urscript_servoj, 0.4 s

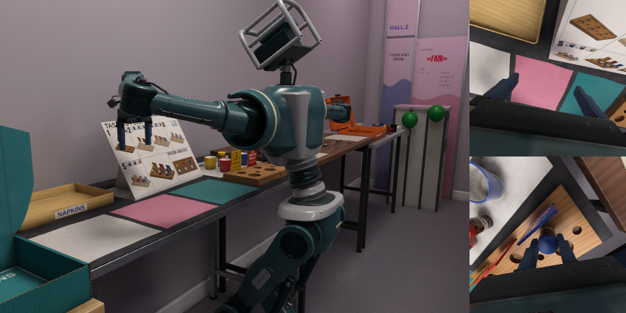R joints 112 104 -110 125 -93 94 55, 285 -441 925, 1 0 -100, -55 -83 -1, 36. L joints 110 55 -97 101 -76 98 -133, 452 268 1044, 0 0 -100, 0 -100 0, 110. Torso joints 366. Base. Camera -527 1252 1263, 51 -84 -19, -86 -52 0
servoj([1.9525, 1.8205, -1.9178, 2.1845, -1.6305, 1.6362, 0.9636]) # right
rq_move(170) # right
servoj([1.9267, 0.9551, -1.6850, 1.7650, -1.3350, 1.7049, -2.3274]) # left
rq_move(0) # left
set_torso([0.366])
set_base([0.000, 0.000, 0.0000])

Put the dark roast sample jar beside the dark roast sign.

servoj([1.9796, 1.8249, -1.9686, 2.1830, -1.6507, 1.6207, 0.9618]) # right
rq_move(179) # right
